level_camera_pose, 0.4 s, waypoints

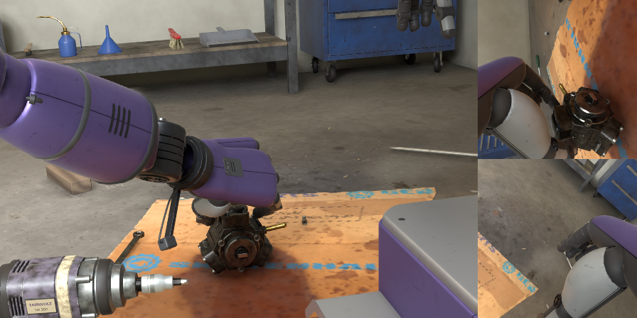R 395 146 1377, 0 100 -1, -16 1 99, 168, tips 26 -19 216, 37 182 218, 7 183 219, -22 184 213, -49 181 180. L -37 477 1171, -15 64 76, -98 0 -20, 49, tips 26 -29 218, 26 -133 220, 12 -76 119, -18 -74 103, -38 -71 93. Camera 598, -2 30 96, 100 6 0
R599537594500600499484501599168t500500500i500500500m500500500r500500500l500500500 L491619543485564576402500480049t500500500i500500500m500500500r500500500l500500500

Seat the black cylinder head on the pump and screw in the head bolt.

R599535594500600500484500599168 L491618543485564576402501480050i500498500m499499511r500503512l502502508
